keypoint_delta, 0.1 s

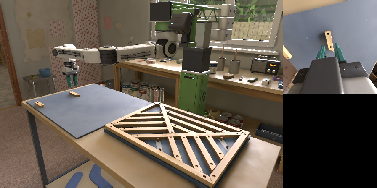R -454 383 1213, 0 100 0, 67 0 74, 31. Base. Camera 468, 0 35 94, 100 0 0

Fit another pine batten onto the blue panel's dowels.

R498499501498501501498501501 B500500500
